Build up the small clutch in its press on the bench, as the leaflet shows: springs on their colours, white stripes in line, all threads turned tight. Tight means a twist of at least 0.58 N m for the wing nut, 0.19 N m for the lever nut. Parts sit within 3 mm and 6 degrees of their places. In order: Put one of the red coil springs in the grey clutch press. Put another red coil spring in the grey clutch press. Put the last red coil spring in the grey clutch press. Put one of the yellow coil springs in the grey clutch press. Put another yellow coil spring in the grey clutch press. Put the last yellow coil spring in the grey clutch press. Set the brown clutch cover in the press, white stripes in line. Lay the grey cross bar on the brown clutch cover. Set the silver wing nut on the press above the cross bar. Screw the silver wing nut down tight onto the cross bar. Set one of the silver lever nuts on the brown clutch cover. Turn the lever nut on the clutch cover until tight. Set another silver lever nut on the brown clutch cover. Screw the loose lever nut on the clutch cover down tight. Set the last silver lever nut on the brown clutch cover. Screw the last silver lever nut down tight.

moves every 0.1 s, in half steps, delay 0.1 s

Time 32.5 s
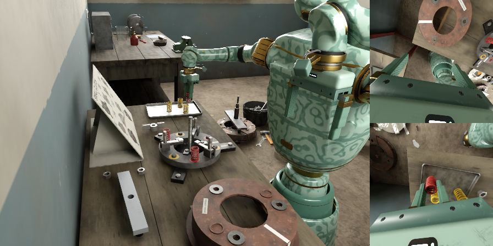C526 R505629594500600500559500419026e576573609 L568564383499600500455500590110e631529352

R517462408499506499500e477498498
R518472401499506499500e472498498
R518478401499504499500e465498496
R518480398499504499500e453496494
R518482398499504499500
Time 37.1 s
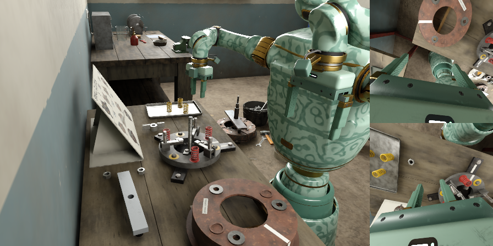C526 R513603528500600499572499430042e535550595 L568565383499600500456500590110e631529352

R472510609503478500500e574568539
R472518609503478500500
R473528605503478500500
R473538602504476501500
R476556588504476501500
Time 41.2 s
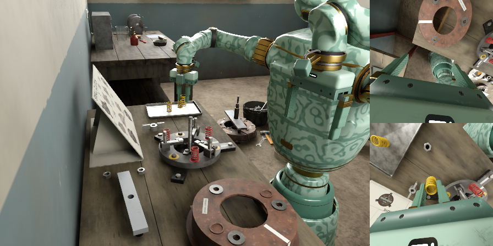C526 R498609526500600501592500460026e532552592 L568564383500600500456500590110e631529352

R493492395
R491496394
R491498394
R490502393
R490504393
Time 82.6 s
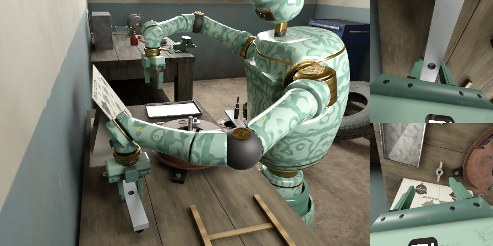C526 R465595536500600501566501425086e513534590 L463630400501600500593499537038e531574375

L535398568502504501500
L541416580
L545430586502504501500
L549436592
L552442595502504501500
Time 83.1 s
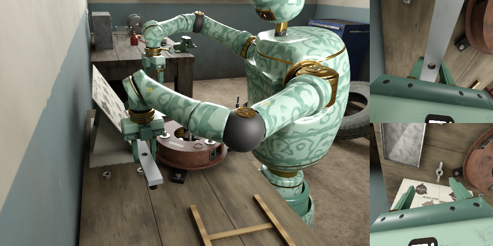C526 R465595536500600501566501425086e513534590 L473608418500600499594500534038e530562374

L552448595
L553454598502504501500
L553458598502504501500
L556460600502504501500
L554464599500504500500e469474554
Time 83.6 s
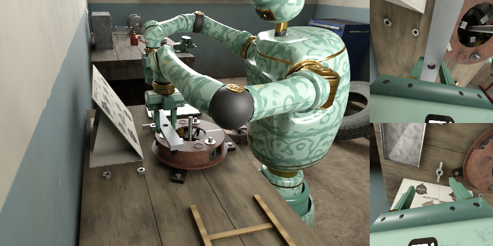C526 R465595536499600501566501425086e513534590 L487598443500600500595500532038e523552382

L556470600500504500500e468476562
L554482599502504501500e471478566
L551496591502504501500e474484567
L544510572e479498556
L525518542e487512534
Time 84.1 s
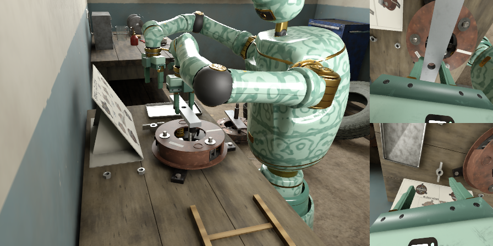C526 R465595536499600501566501425086e513534590 L501595469500600500596500529038e515547399

L512516518e493512515
Le498502504
hold
hold
hold
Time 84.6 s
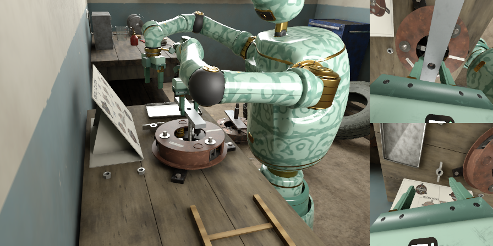C526 R465595536499600501566501425086e513534590 L504599475501600500596499529038e513550403

L505496498499502502500
L508500497
L510510498500502500500
L509520500
L507530499
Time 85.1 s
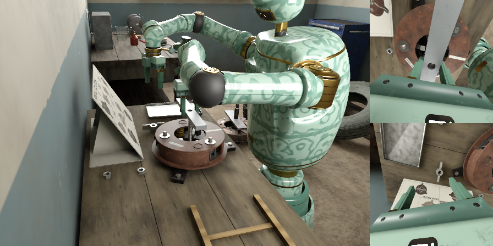C526 R465595536499600501566501425086e513534590 L505602474500600500596500528038e513551403

L504532500
L502528501
L503520499
L503512499
L504504500
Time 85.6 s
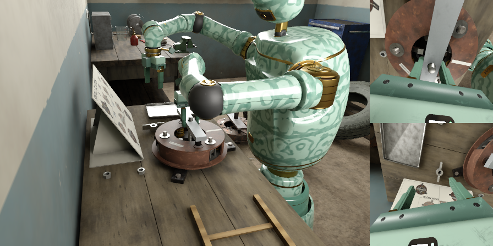C526 R465595536499600501566501425086e513534590 L505612474500600500596500528038e513559402

L502500501
hold
hold
L502492501
hold
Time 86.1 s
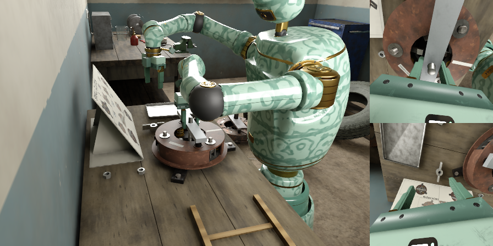C526 R465595536499600501566501425086e513534590 L506612474500600500596500528038e513559402

hold
hold
L502490501
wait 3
L503498499500500500518
hold
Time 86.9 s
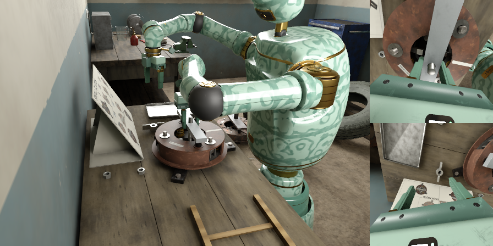C526 R465595536499600501566501425086e513534590 L506612474500600500596500528038e513559402

hold
hold
R501502498500502500466 L500498500
R501510487500506500500 L502482501
R502524475500510500500 L498462499500502500500
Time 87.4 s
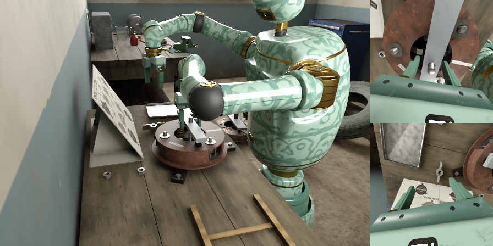C526 R465595536499600501565501424084e513535590 L506612474500600500596500528056e513559402

R502548461500516500500 L487440490500506500500
R503568455498524499500 L472430479500510500500
R503580460498526499500 L448446459500516500500
R503584469497526501500 L429468442500520500500e511504470
R503584479497524501500 L421484436500522500500e509524469
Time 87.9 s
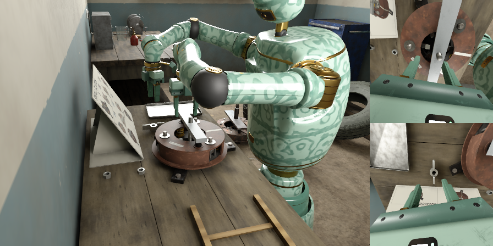C526 R466610527500600501551500414052e507542584 L499598470500600500598500520056e515550399

R502578490500522500500 L419492435500524500500e508522477
R502558496500514500500 L417494435500524500500e508520482
R501532498 L421494436499524502500e504518491
R502514501499502502500 L440498449499518502500
R502504501 L458500466499512502500
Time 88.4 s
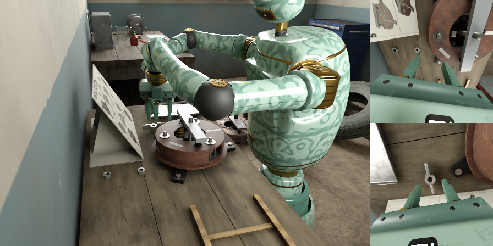C526 R466628524500600500537500407052e504552582 L477595452501600501600499498056e517555393

L481500485
hold
hold
hold
R497504501
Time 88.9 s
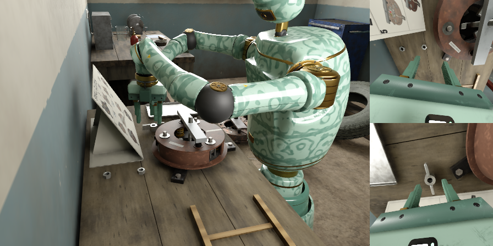C526 R466628524500600500537500407052e504553582 L472595448500600501600500493056e517556393

R496514505
R496530505
R496542505
R497548501
R500546500
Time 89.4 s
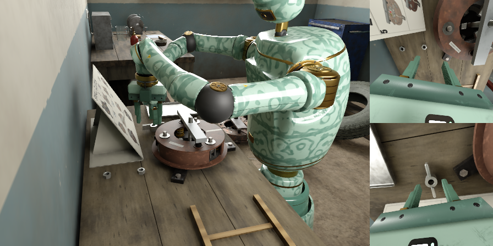C526 R465635525500600500537500407052e504556581 L472595448500600500600500493056e517556393

R500532500500500500500
R500518500
hold
R503500499500500500460
R502498501500500500460
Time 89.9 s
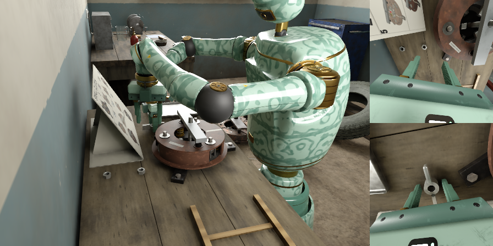C526 R465642525500600500537500407052e503560580 L471595448500600500600500493056e517556393

R502498501500500500460
R502498501500500500490
R502496501500500500490
R502476501500498500490
R503452499500492500500
R509422491500474500500
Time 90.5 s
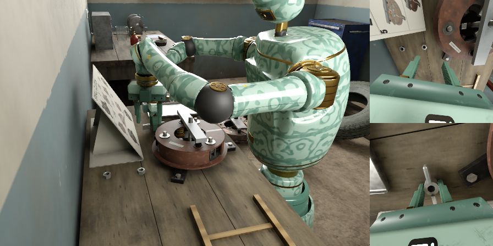C526 R465641525500600500537500407033e503560580 L471595448500600500600500493056e517557393

R517404481500456500500
R527400468500446500500
R537408455500440500500
R547418444500436500500
R553426436500436500500
